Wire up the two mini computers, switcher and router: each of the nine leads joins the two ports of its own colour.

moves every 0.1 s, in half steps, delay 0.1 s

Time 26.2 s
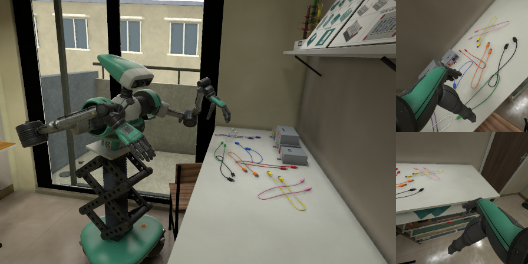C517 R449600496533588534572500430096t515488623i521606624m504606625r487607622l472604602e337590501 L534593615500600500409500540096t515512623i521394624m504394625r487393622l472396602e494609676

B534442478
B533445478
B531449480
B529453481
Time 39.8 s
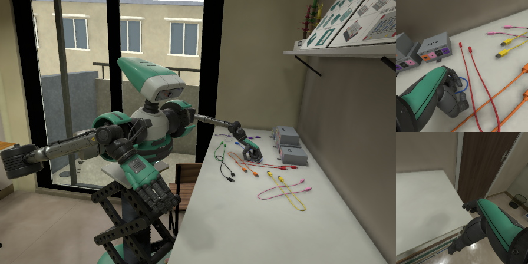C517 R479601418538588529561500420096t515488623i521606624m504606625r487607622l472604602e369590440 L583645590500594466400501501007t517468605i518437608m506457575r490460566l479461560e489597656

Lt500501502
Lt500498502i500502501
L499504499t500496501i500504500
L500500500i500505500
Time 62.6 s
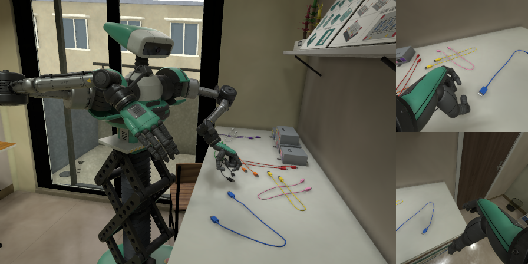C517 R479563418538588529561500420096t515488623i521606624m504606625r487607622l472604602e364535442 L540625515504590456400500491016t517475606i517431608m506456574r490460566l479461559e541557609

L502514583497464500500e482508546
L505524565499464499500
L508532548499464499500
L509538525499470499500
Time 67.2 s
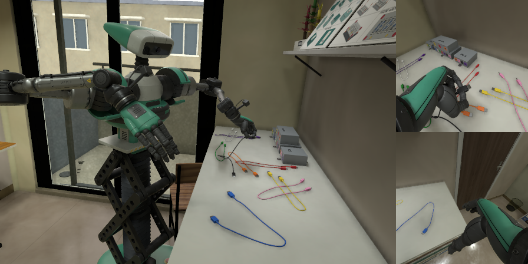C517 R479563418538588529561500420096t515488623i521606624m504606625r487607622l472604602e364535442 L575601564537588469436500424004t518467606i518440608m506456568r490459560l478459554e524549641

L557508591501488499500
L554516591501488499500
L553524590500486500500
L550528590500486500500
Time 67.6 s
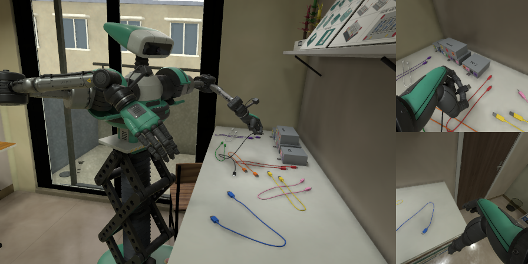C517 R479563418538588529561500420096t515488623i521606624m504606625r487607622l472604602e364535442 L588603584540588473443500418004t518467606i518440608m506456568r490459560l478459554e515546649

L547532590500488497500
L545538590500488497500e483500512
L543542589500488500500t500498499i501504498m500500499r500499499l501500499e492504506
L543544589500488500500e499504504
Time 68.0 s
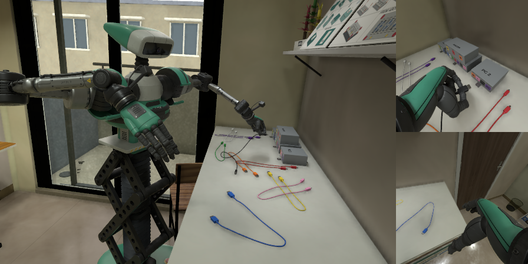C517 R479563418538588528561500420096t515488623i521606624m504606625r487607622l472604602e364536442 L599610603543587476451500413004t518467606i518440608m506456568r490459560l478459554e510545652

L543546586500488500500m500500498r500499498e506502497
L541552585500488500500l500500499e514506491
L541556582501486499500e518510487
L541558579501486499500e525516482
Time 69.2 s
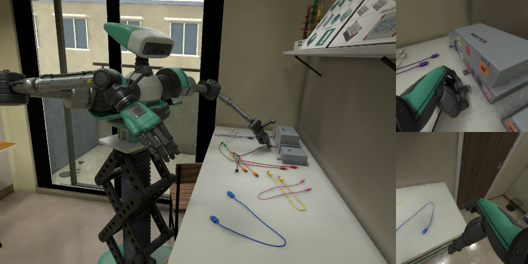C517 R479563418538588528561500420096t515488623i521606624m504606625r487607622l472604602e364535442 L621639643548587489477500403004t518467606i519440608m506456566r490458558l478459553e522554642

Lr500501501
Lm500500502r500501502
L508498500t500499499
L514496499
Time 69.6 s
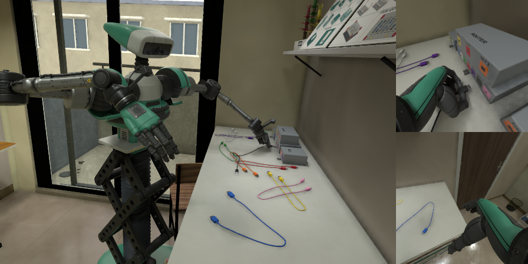C517 R479563418538588528561500420096t515488623i521606624m504606625r487607622l472604602e364535442 L621639642548587489477500403004t517468607i518440608m506456567r490459559l478459554e522554642

L515496498
L517498497500502500500
L518498498e516500485
L517496499
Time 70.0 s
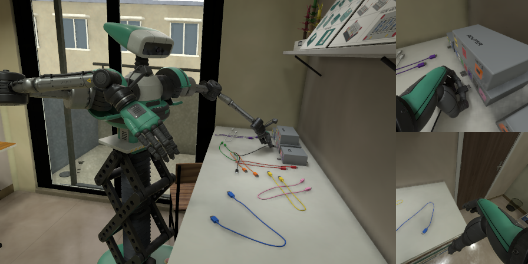C517 R479563418538588528561500420096t515488623i521606624m504606625r487607622l472604602e364535442 L624639642548587488477500403004t517467606i518440608m506456568r490459560l478459554e524555640

L514496499
L508500497501500501500
L507500498
L506500500
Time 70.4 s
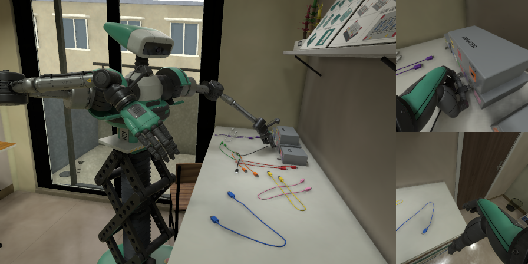C517 R479563418538588528561500420096t515488623i521606624m504606625r487607622l472604602e364535442 L627639642548587489476500403004t517467606i518440608m506456568r490459560l478459554e526555638

L506500500
hold
L504500498
Lt501498500
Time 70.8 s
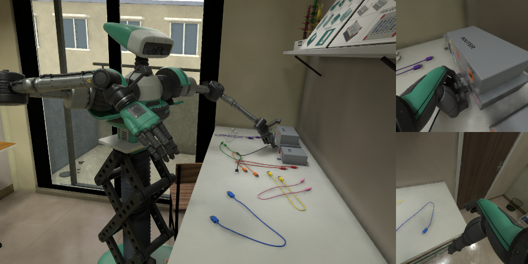C517 R479563418538588528561500420096t515488623i521606624m504606625r487607622l472604602e364535442 L628639642547587489476500403004t517467606i518440607m506456568r490459560l478459554e527556637

Lt501498499i501504498m500500499r499500499
Lt501497499m500499498r499499498l500500499
Li501505498m500500497l500499498
Lt501496499m500500497r500499498
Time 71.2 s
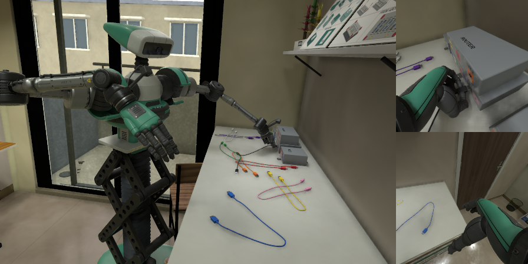C517 R479563418538588528561500420096t515488623i521606624m504606625r487607622l472604602e364535442 L628639642548587489476500403004t517467606i518440607m506456566r490458559l478459554e527556637

L500498497m500499498r500499498
L498496496r500499498l500500499
L497496500m500499499
L499496504t501498498i501504498
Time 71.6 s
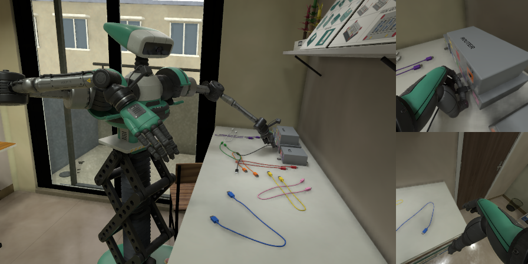C517 R479563418538588528561500420096t515488623i521606624m504606625r487607622l472604602e364535442 L628638641548587489476500403004t517467606i518440608m506455563r490457557l478458552e527555637

L500496500t500499499i500502499m500501501r500500501l501500501
L501496496m500501503r500501502l501501502
L503498500m500501503r500501503
L504502504m500501503r500501502l501501502
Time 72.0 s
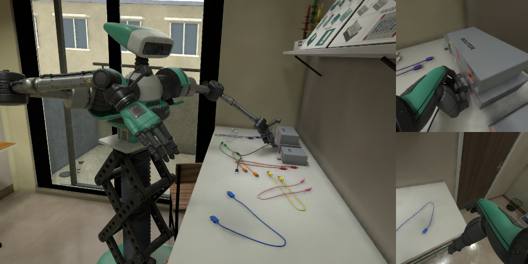C517 R479563418538588528561500420096t515488623i521606624m504606625r487607622l472604602e364535442 L628638641548587489476500403004t518467606i518440608m506456564r490457558l478459552e527555637

L504506501506500500500
L503508497508500500500
L503506500496500502500
L504504504485500502500i501504499
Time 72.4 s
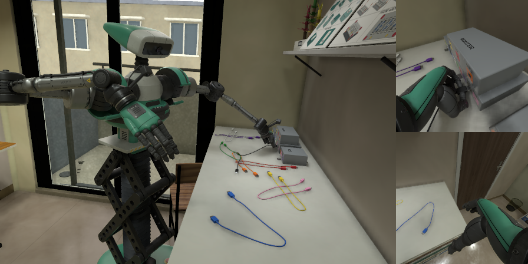C517 R479563418538588528561500420096t515488623i521606624m504606625r487607622l472604602e364535442 L628638642548587492476504403004t517467606i518440608m506457567r490458560l479460554e527556636

L504500501492500500500t501498499i501504498m500499499
L501498496503500500500i501505498m500499498r500500499l500499499
L503498494506500500500t501497499m500499498r500499498l500499498
L503498497m500500498r500499497
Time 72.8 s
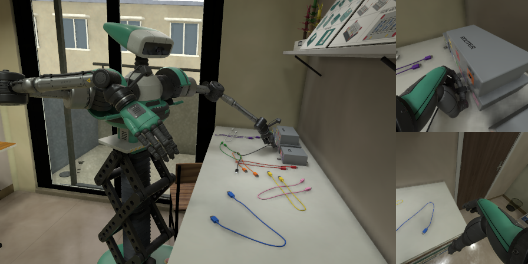C517 R479563418538588528561500420096t515488623i521606624m504606625r487607622l472604602e364535442 L628639642547587488477499403004t517467606i518440608m506456566r490458560l479459554e527556637

Lm500500498l500499498
hold
hold
L506500500507500498500t501493497i501508496m500500501r500500501l501501501
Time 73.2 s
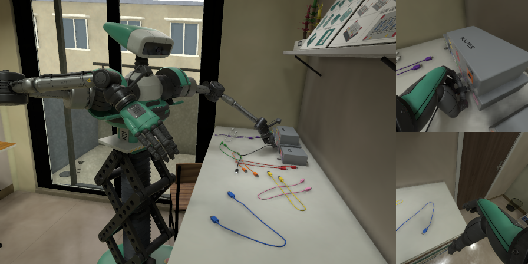C517 R479563418538588528561500420096t515488623i521606624m504606625r487607622l472604602e364535442 L628639642547587489477500403004t517467606i518440608m506456564r490457557l478458551e527556637

L506500500513500498500t502487494i503513492
L504500496t503484492i504516490r499500500
L504502490497502500500t503484492i501517490m500500499r500500499l500499499
L505506491485502502500
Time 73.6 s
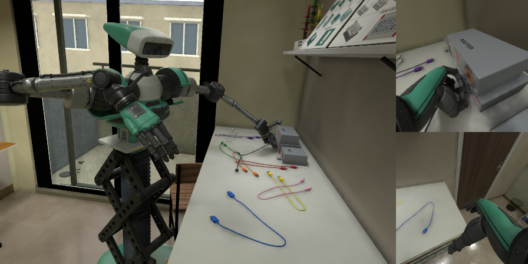C517 R479563418538588528561500420096t515488623i521606624m504606625r487607622l472604602e364535442 L629639642548587494477506403003t517466606i522441607m506456565r490458558l479459552e528557636

L506506497477500504500r500499499
L506504500487500502500m500499499
L507502501500500500500
L506500500507500498500
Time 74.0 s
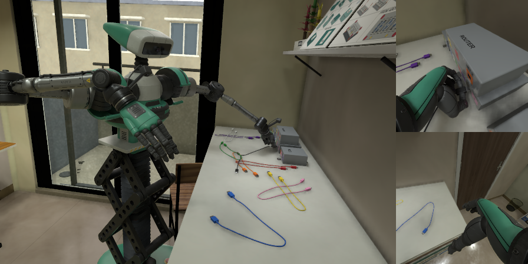C517 R479563418538588528561500420096t515488623i521606624m504606625r487607622l472604602e364535442 L629639641547587484477495403004t517467606i519441608m506455563r490457556l478458551e527556636

L505498494508500500500
hold
hold
hold
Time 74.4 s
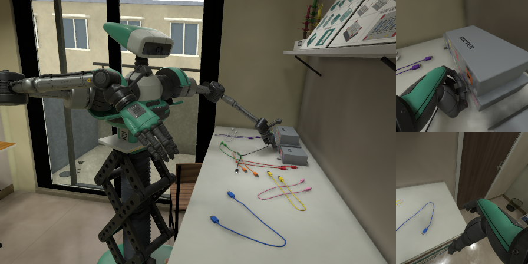C517 R479563418538588528561500420096t515488623i521606624m504606625r487607622l472604602e364535442 L629639642547587489477500403004t516466606i519441608m506455563r490457556l478458551e528557636

L507500493500500500500
L507502493500498500500t505483491r500500499
L508502491500496500500
L512502490500496500500
L514502488500496500500
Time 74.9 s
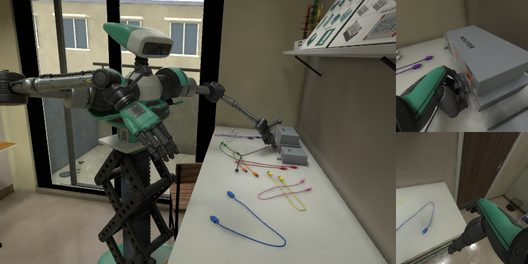C517 R479563418538588528561500420096t515488623i521606624m504606625r487607622l472604602e364535442 L629639642547587490479500402004t516466606i519441608m506455563r490457556l478458551e528557635

L514502488500494500500
L512502490
L512502490499498499500
L511502491
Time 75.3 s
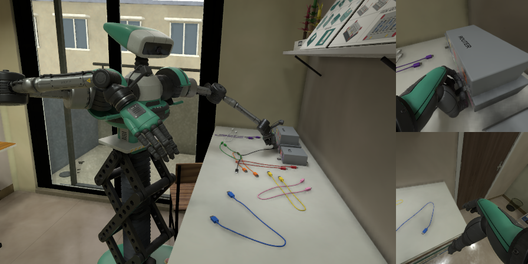C517 R479563418538588528561500420096t515488623i521606624m504606625r487607622l472604602e364535442 L631640640548587492482500402004t517466606i519441608m506455563r490457556l478458551e530558632

L511500494
hold
L508498494500500500500
hold
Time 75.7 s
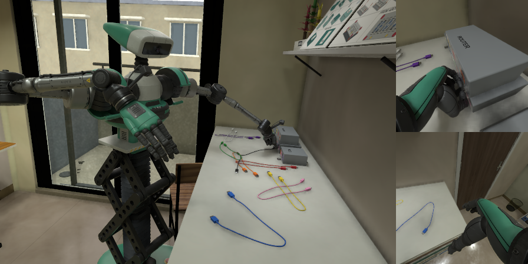C517 R479563418538588528561500420096t515488623i521606624m504606625r487607622l472604602e364535442 L632640640548587492483500401002t518465605i519441608m506455563r490457556l478458551e531559631

hold
Lt503485494i503517489
hold
hold
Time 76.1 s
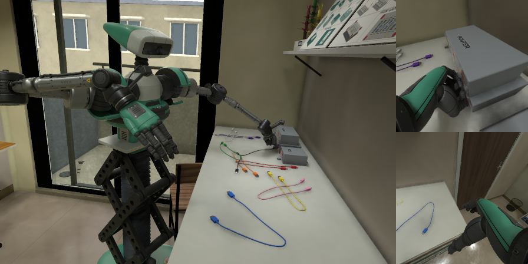C517 R479563418538588528561500420096t515488623i521606624m504606625r487607622l472604602e364535442 L632640640548587492483500401002t518465605i519441608m506455563r490457556l478458551e531559631

hold
L503500500500508500500t503489496i503515491
L499498504500514500500t503491497i503513492
L499498504499510501500t502493498i502512493
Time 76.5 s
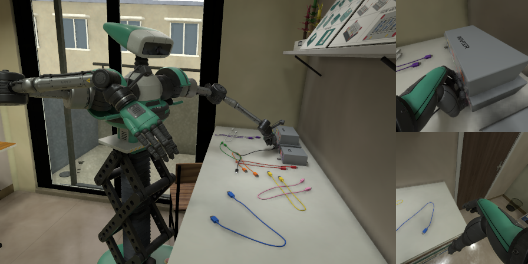C517 R479563418538588528561500420096t515488623i521606624m504606625r487607622l472604602e364535442 L632640640548587491481500402002t518464605i518441608m506455563r490457556l478458551e530558632

Li500511493
L503500500500502500500t500494498i500510494
Lt500495499i502508495
hold
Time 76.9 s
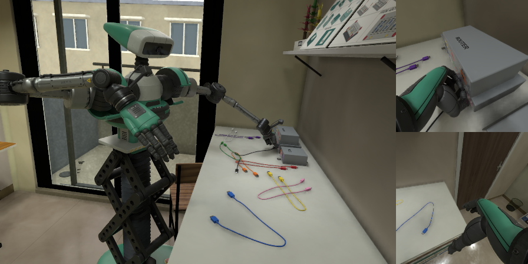C517 R479563418538588528560500420096t515488623i521606624m504606625r487607622l472604602e364535442 L632639640548587488477500403003t520466606i518441608m506455563r490457556l478458551e529558634

Lt500497499i501506496
Lt499498499i500504497
Lm500501502r500501501l500501501
L499498499i501504498r500501502l501501502
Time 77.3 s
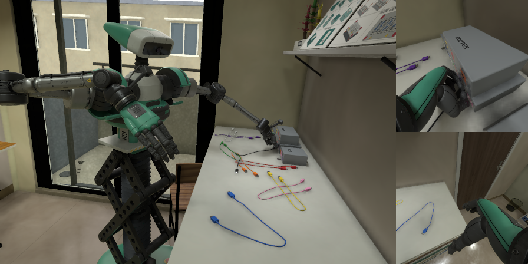C517 R479563418538588528561500420096t515488623i521606624m504606625r487607622l472604602e364535442 L632640641548587488476500403004t519467607i518441608m506455563r490457556l478458551e529558634

L489496500501496501500m500501502r500501502
L476494502501492501500
L462494503500488500500
L452492502500482500500
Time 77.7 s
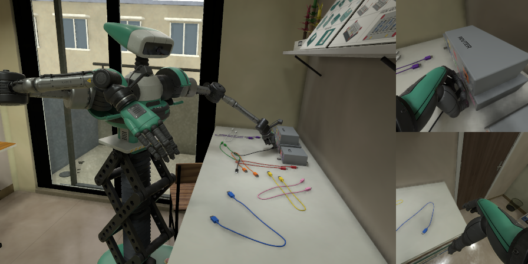C517 R479563418538588528561500420096t515488623i521606624m504606625r487607622l472604602e364535442 L629639641547588490479500402003t519467607i518441608m506456565r490458558l479459553e528557635

L446494496500478503500
L446500494500476503500t500496498i501505497m500500501
L454514493500474503500t500495498m500499500
L466526493500474503500i501506497m500499499r500499499l500500499
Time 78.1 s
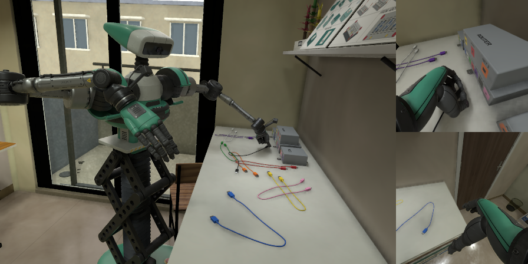C517 R479563418538588528561500420096t515488623i521606624m504606625r487607622l472604602e364535442 L618638641548588498494500400003t519467606i519441608m506456565r490458558l479459553e524554640

L479530494500480503500m500500498r500499498
L490528496500486503500t499497499i500504498m500500499r500499499
L496518499t500499500i500502499r500501500
L499506499500498500500t501500500i500499500m500500501r500501501l500500501
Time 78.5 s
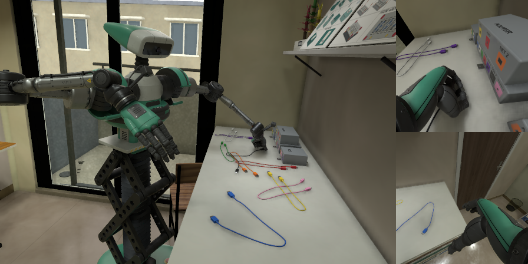C517 R479563418538588528561500420096t515488623i521606624m504606625r487607622l472604602e364535442 L613644640546589505510500400003t518467606i518442608m506455564r490457557l478459552e526557637

Lt500501500i500498500
Lt500503501i500497500
Lt500503500i500497500
Lt500505500i500495500m500500501r500500501
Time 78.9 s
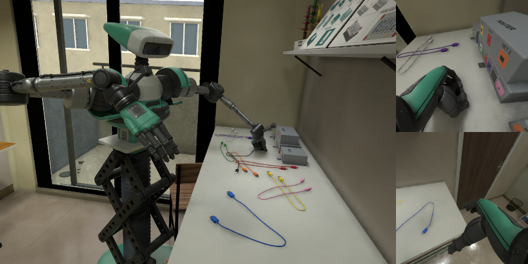C517 R479563418538588528561500420096t515488623i521606624m504606625r487607622l472604602e364535442 L612645640546589505511500401006t518468607i518440608m506455565r490458558l478459553e527557637

Lt499506500i499493500m500501505r500500502l501502502
Lt499504500i499494500m500500506l501502503
Lm500500506r500500502l500501502
Lm500500504r500500502l500500502
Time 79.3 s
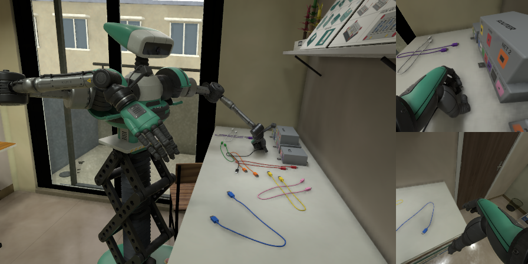C517 R479563418538588528561500420096t515488623i521606624m504606625r487607622l472604602e364535442 L612645640546589505511500401015t518475607i518432608m506456569r490458560l479461554e527557637

hold
Lm500501502r500500502l500500502
Lr500500502
L500498500m500500501l500500502
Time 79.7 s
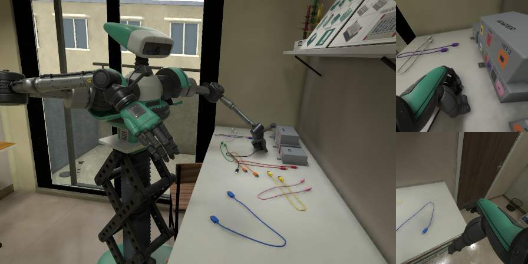C517 R479563418538588528561500420096t515488623i521606624m504606625r487607622l472604602e364535442 L612645640546589505511500401016t518475607i517431608m506456574r490458562l478461557e527557637

L496482499500496497500r500500502
L487464496500494497500l501500502
L473458494500492497500
L463462493501492496500r500501501
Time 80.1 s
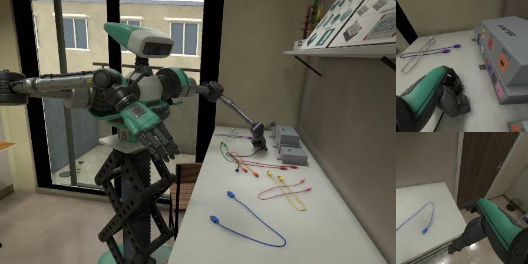C517 R479563418538588528561500420096t515488623i521606624m504606625r487607622l472604602e364535442 L611641639547588506513500401016t518475607i517431608m506456575r490458564l478461559e526556638

L460472493501492496500
L464482491501490496500
L479490494r500501501
L491498497
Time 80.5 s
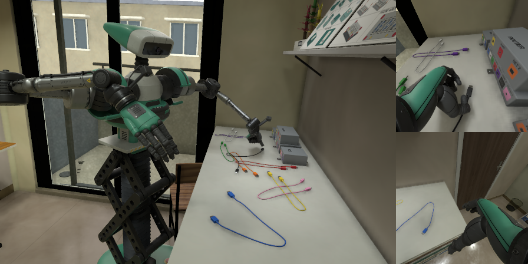C517 R479563418538588528561500420096t515488623i521606624m504606625r487607622l472604602e364535442 L603634638550586510520500402016t518475607i517431608m506456575r490459565l479461560e521552643

L497500500500498500500
hold
L500498500
L501482499500498500500
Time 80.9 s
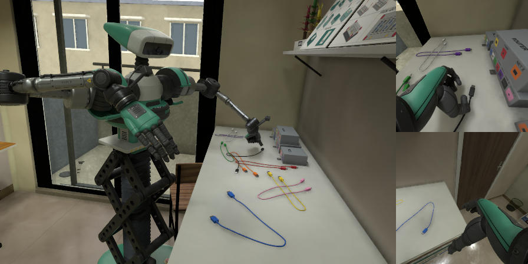C517 R479563418538588528561500420096t515488623i521606624m504606625r487607622l472604602e364535442 L602634638550586511521500402016t518475607i517431608m506456575r490460566l479461560e521552644

L501460499500494500500
L503454497499484501500
L504464496499472501500
L507484493500468503500
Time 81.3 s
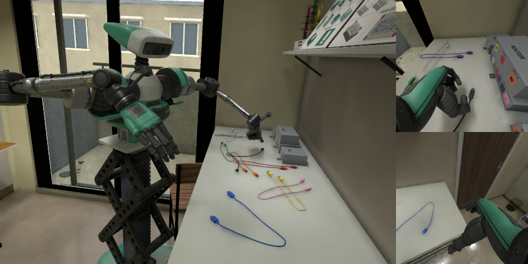C517 R479563418538588528561500420096t515488623i521606624m504606625r487607622l472604602e364535442 L602627637549586514527500404016t518475607i517431608m506456575r490460566l479461560e521551644

L510502493500466503500e535510462
L510516493499468501500e537516458
L510524493499470501500e525536461
L505530494497470503500e520556461
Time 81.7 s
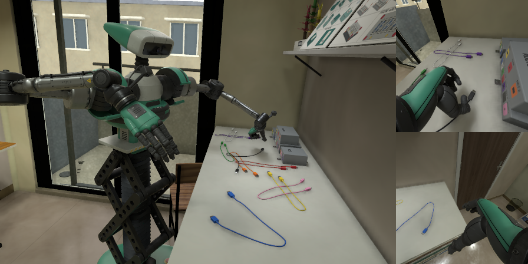C517 R479563418538588528561500420096t515488623i521606624m504606625r487607622l472604602e364535442 L604627636543587525550500413016t518475607i517431608m506456575r490460566l479461560e527554637

L503532497497468503500e514564458
L503526500499472501500e517550458
L503516500499476501500e511532464
L501506499500486500500
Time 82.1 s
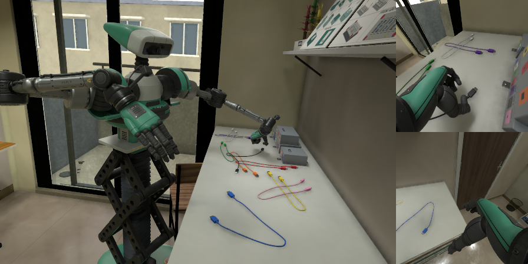C517 R479563418538588528560500420096t515488623i521606624m504606625r487607622l472604602e364535442 L605633636535588532568500426016t518475607i517431608m506456575r490460566l479461560e531565628

hold
hold
L500500500500500500500
hold
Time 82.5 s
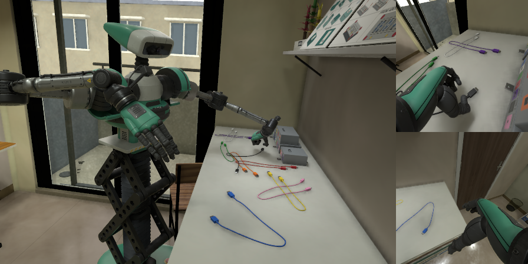C517 R479563418538588528561500420096t515488623i521606624m504606625r487607622l472604602e364535442 L605634636532588534572500431016t518475607i517431608m506456575r490460566l479461560e532567625

L503504500
L509518508
L513534515
L515538516
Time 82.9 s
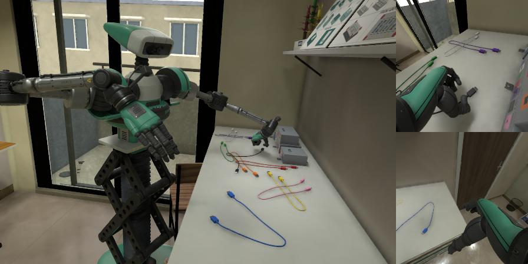C517 R479563418538588528561500420096t515488623i521606624m504606625r487607622l472604602e364535442 L606636637532588534572500431016t518475607i517431608m506456575r490460566l479461560e533568623

L513534515
L512528511
L509520508
L504512504
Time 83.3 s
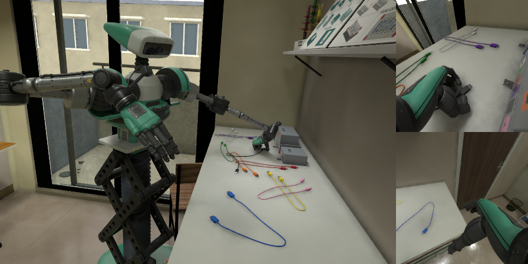C517 R479563418538588528561500420096t515488623i521606624m504606625r487607622l472604602e364535442 L609644640532588534573500431016t518475607i517431608m506456575r490460566l479461560e534572617

L502508504
Lt499500500
hold
hold
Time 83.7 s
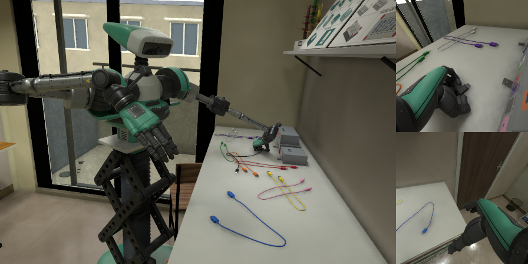C517 R478563418538588529560500420096t515488623i521606624m504606625r487607622l472604602e364535442 L609645640533588534572500431016t518475606i517431607m506456575r490460566l479461560e535573614

L501504501t500497500i500503500
L501502501t500495500i500505500
hold
L500500500i501504500
Li501504501
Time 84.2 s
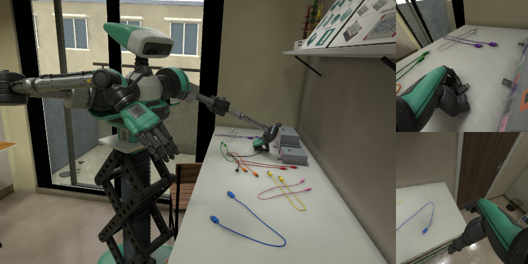C517 R479563418538588529561500420096t515488623i521606624m504606625r487607622l472604602e364535442 L610645641532588534572500431010t518471606i518435607m506456575r490460566l479461560e535573614

Lt500498500i501504500
Lt500498500i500503500
Lt500500501i500501500
Lt500499500i500502499m500500499r500500499l500500499
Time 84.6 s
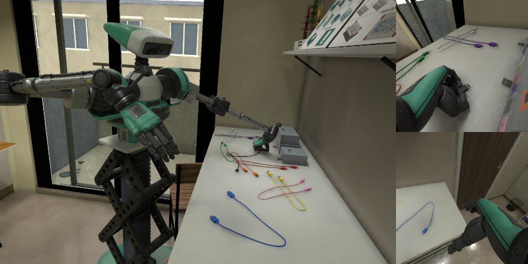C517 R479563418538588528561500420096t515488623i521606624m504606625r487607622l472604602e364535442 L609645641532588534572500431006t518469606i519439608m506456575r490460566l479461560e535573614

Lt500497498i500505497m500500497r500500497l500500497
L499494501t500495497i501506497
L497482500t500496498m500500497r500500497l501500497
L487464493500502500500t500497499i501504499m500500497r500500497
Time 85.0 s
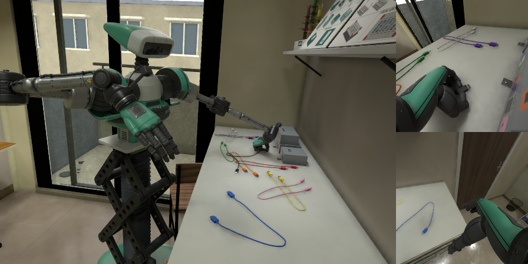C517 R479563418538588528561500420096t515488623i521606624m504606625r487607622l472604602e364535442 L609644641532588534572500431004t518468605i518440607m506456572r490460564l479461557e535573615

L475450488500506500500t500499500i500503499m500500497r500500497l501499498
L473442488500518500500m500500497r500500497l500499498
L476442491499528499500t500498499i500504498m500500497r500499498
L483448495500534500500m500500497l500499498
